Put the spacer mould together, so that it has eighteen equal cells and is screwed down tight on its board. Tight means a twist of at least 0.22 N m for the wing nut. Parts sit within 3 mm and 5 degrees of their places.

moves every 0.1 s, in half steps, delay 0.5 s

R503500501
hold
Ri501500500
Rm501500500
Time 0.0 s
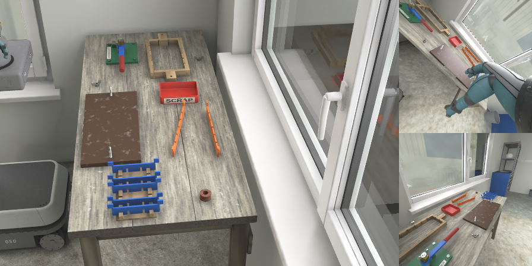C537 R338706632500600500599500512081t513490603i520589604m505590605e306653703

Ri502500500m502500500
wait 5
R506500499
R519506496499500503500
R546516492499502505500
R582528487495504507500
R622540487493504509500
R663552493491506508500
R702562512488506507500
R738570539483506503500e569514483
R768574575482506497500e582518494
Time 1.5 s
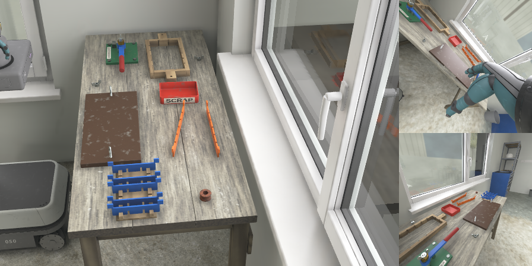C537 R341708631498600500599502512081t513490603i520589604m505590605e308653702

R787574619481504488500e592522507
R792574670482502478500
R785568722486498469500
R762562770493496460500
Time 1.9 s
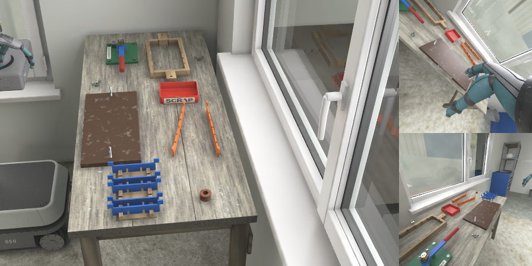C537 R367716630493600495599507509081t513490603i520589604m505590605e315655698

R726554808500492456500
R682546831508490451500
R633538839516486451500
R588530829522486455500
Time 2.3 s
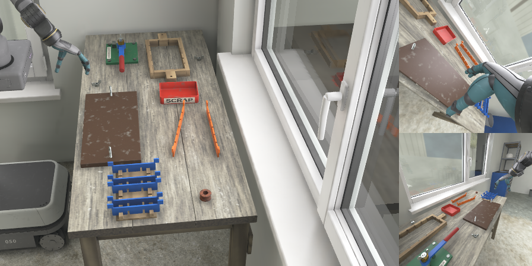C537 R411728648498599486600503506081t513490603i520589604m505590605e330659700

R548522803525484460500e534532582
R519516762525486467500
R499510712522486473500
R491506651517490481500
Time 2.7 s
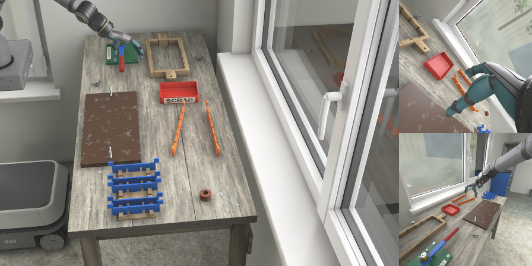C537 R447737695521597486598480510081t513490603i520589604m505590605e343664712

R491502591512492488500
hold
hold
hold
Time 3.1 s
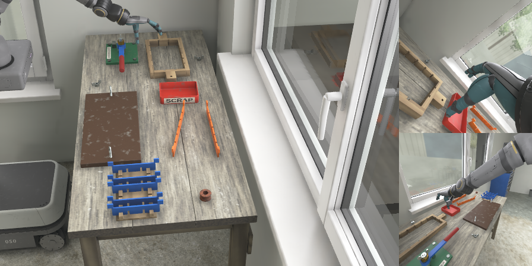C537 R456741742541591500590459513081t513490603i520589604m505590605e347669724

R500500500
hold
hold
R500510500t500504501i500492501m500495500
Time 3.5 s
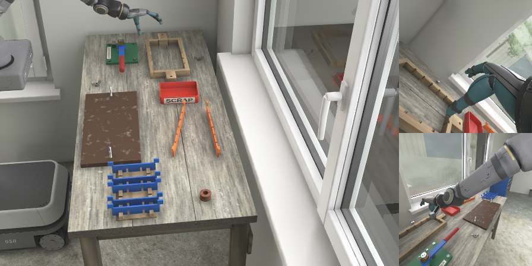C537 R455741758547588507587453514081t513490603i520589604m505590605e348670727

R500522500t500510501i500487501m500489500
R502544499t500512501i500487500m500488500
R501562497t500513500i500489500m500488500
R501578497t500511500i500489500m500488500
R501584497t500511500i500495500m500489500
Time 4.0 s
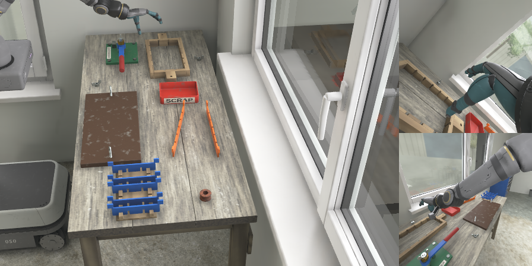C537 R455741758547588508587452514081t513491604i520586605m505588605e348670727

R501586497t500505500i500496500m500495500
R501582497t500504500i500498500m500497500
R499568498t500503500i500497500m500498500
R498552501t501514498i499492499m500492498
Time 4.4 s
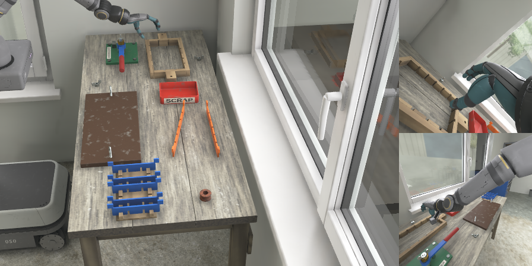C537 R455750758547588507587453514053t513506605i520570605m505573605e352674726

R500530500t500502500i500498500m500498500
Rt500497500i500502500m500502500
hold
Rt500499500i501500500m500500501
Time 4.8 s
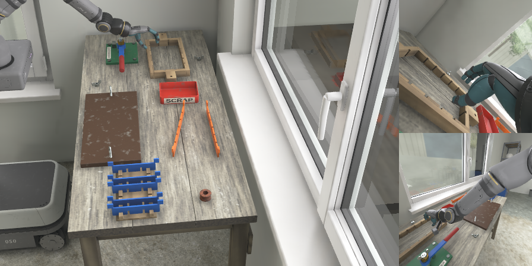C537 R455763758547588508587452514041t513512605i520566605m505566605e358681726

R499500498i500499500m500498500
Ri500499500
hold
hold
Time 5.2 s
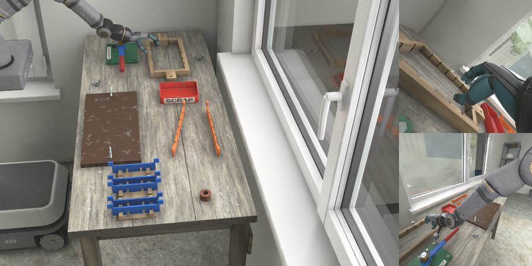C537 R455767758547588508587452514039t513514604i520565605m505566605e359683727

hold
hold
R501498497
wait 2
R500510496
R499524494
R497546490
R496560489
R497564490
R499560494
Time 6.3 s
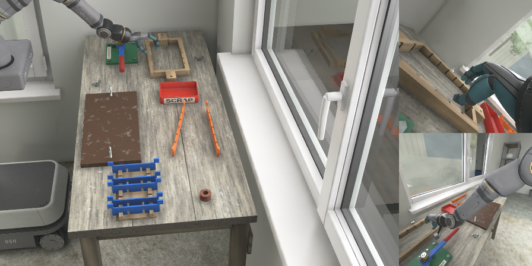C537 R455767758547588508587452514036t513515604i520564605m505564605e359683726

R500544496
R499530498
hold
hold
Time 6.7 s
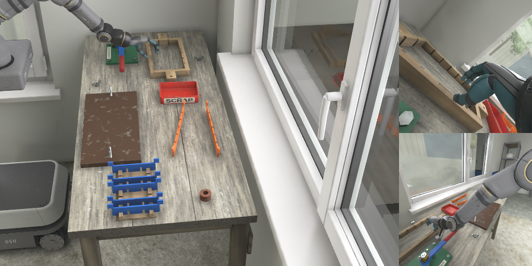C537 R455774757547588508587453514036t513515604i520564605m505564605e362688726

hold
R502504499t500498500
hold
R502504499499502498500t500497501
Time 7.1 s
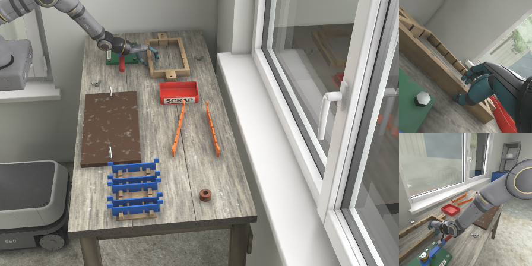C537 R455781756547588508587452514036t513516604i520564605m505564605e364692726

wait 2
R502504499500500500500
Rt499501500i500498500m500498500
Rt500507500i500492500m500492500
Rt500511500i500488500m500488500
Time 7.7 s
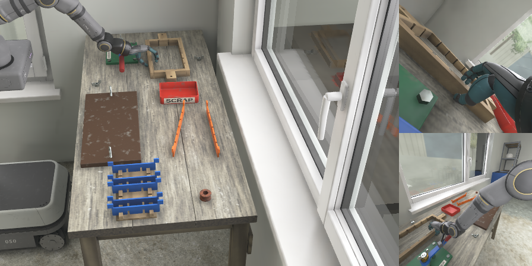C537 R454781756547588507587452514035t513516604i520564605m505564605e364692726

Rt500501500i500498500m500499500
Rt500503498m500502499
Rt500503498i500503499
Rt501507498i500497499m500496499
R502498496500498500500m500496500
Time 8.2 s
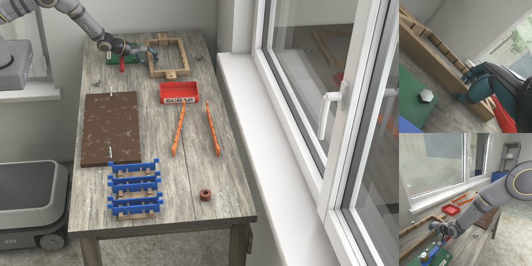C537 R454782756547588507587452514023t513521605i520557605m505556605e364693726

R503498494500496500500t500505500
R508500486500494500500t500505500
R509500481502490499500t500507499i499497500m500497499
R513500474502488499500t500508498i499496500m500496499
R513500471500488500500t500509497i499495499m500495498
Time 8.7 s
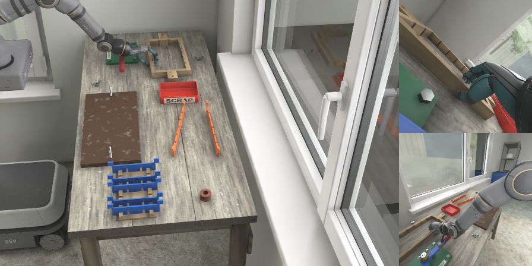C537 R455782756547588507587452514019t513525603i520556605m505556604e364693726

R513500471500488500500t500510497i499494498m500494498
R513500474500488500500t500511497m499493498
R510498478500490500500t500512497i500493499
R508498482500492500500t500513496i500493498
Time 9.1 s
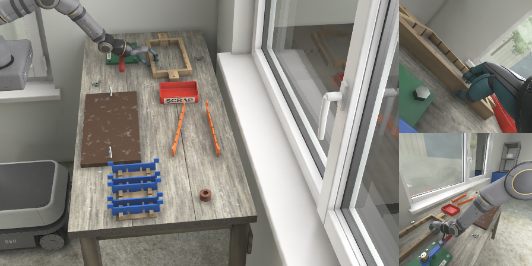C537 R456782755547588509586452517018t513526604i520556605m505556605e365693723

R505500488t500514496i499492498m500492497
Rt500511497i499494499m500494498
Rt500504499i500498499m500498499
Rt500499500i500501500m500501500
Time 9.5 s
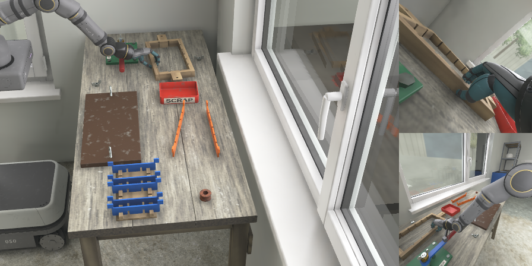C537 R458782751546588512585452523016t513526604i519556605m505555605e366694718

Rt500498500i500501500m500501500
Rt500498500i500502500m500502500
Rt500498500i500502500m500502500
Rt500494500i500505500m500505500
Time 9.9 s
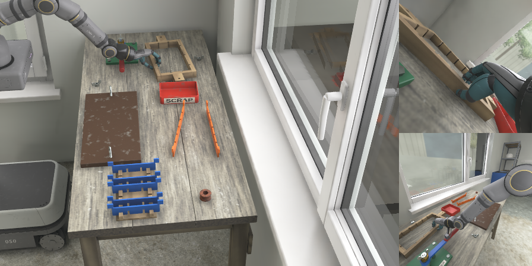C537 R458782749546588513584452525017t514526604i520556605m505555605e367695716

Rt499492500i500505500m500506500
Rt499493500i500504500
Rt499493501
R500500500t499493501
Rt499493501
Rt499492501
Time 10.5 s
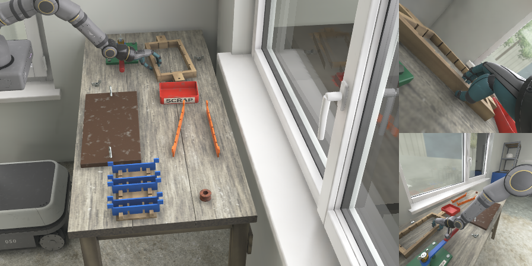C537 R459782749546588513584452525026t514522604i520561605m505560605e367695716

hold
Rt499492500
Rt499491500
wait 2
R499504505t500492501
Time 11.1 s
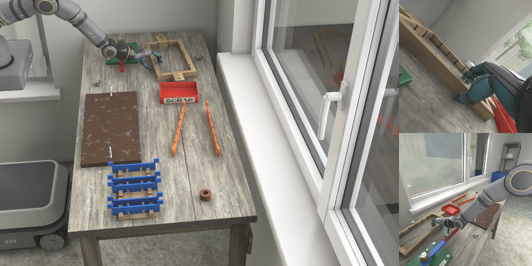C537 R459781749546588514584452525034t513517604i520563605m505564605e367695716

R496504514t500492501
R495504526500502500500
R493504539t501492501
R492506549500504500500t503492501
R491506552
R492506546500504500500t505494500
R493506536t506494500
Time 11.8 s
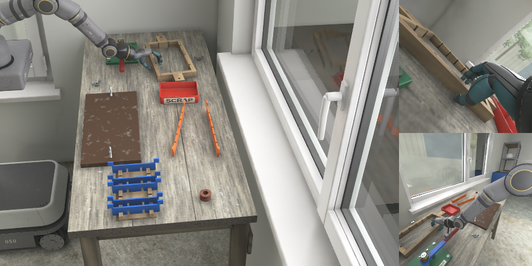C537 R459781750546588513584452525036t511515604i520563605m505564605e366694717

hold
Rt506495501
R499506505
hold
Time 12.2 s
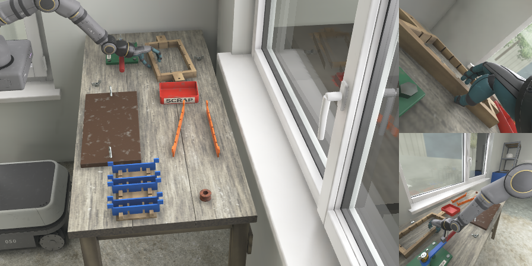C537 R457781757546588512584452524037t509514605i520563605m505564605e366694723

Rt505496500
hold
Rt503500500i500497500m500497500
Rt500507500i500491500m500491500
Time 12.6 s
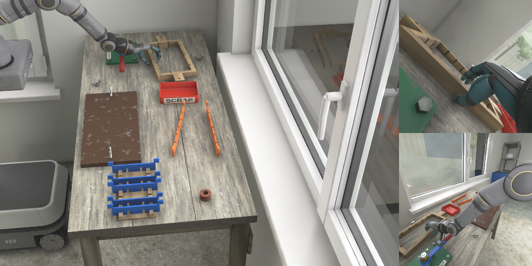C537 R457781760547588512585452523037t512514605i520563605m505564605e365694725

Rt500511500i500488500m500488500
Rt499511500i500494500m500494500
Rt499500500i500495500m500495500
Rt500504499i499497499m500498499
Rt501506498i499496498m500496498
Rt501511497i499493498m500494497
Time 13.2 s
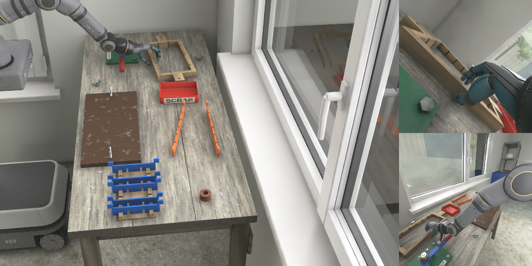C537 R456781760546588512585452523027t513518604i520558606m505558606e365695725

Rt501511497m500494498
Rt501512497i499493498
Rt501512497i499493498m499493498
Rt501514496m499493497
Rt501515496i499492498
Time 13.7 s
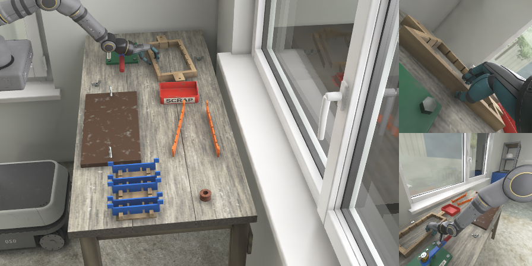C537 R457782760546588512585452523017t513523604i520552605m506553605e365695725

hold
R499492498t502517495i498491497m500492496
R499482498
R500466500t502519494i498490496m500491496
R502450499
R500438500502500499500t502521493i498489496m499490495
R499432498
R499430498t503523492i498488496m499488495
R499434498
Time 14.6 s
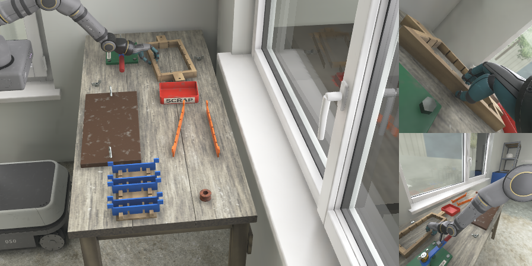C537 R457781760546588512585452523016t513523604i520552606m505552605e365693725

R499444498
R499458498
R499474498
R500486500501500497500
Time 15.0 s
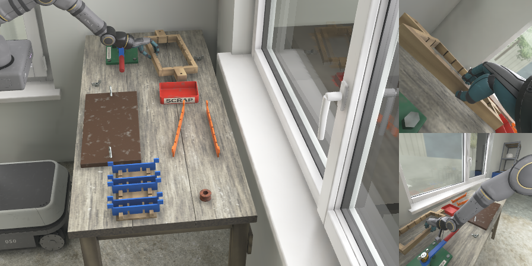C537 R457772761546588512585453523016t512524604i520552605m505552606e362687724

hold
R499496498t503521493m499488494
hold
R499496498501500497500m500489494
